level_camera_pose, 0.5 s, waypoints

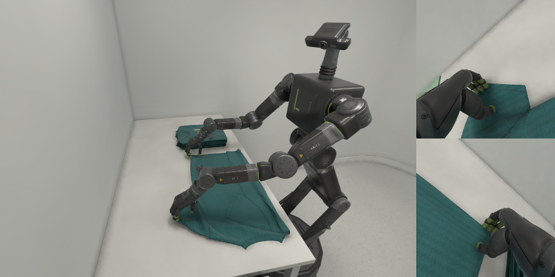R -84 758 1154, 0 100 0, -98 0 -19, 38, tips 15 20 124, 21 73 126, 4 73 125, -12 74 122, -28 76 109. L -105 759 688, 0 100 1, 98 0 19, 47, tips 15 -16 125, 21 -77 125, 4 -77 125, -12 -78 122, -28 -80 109. Base. Camera 784, 0 48 88, 100 0 0
R479689539500600500402500481038t500500500i500500500m500500500r500500500l500500500 L474690422500600501598500519047t500500500i500500500m500500500r500500500l500500500 B500500500

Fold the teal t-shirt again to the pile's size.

R479693539500600500402500481038t500499500i500500499 L474693422500600500598500519047i500499500r500499500l500499500
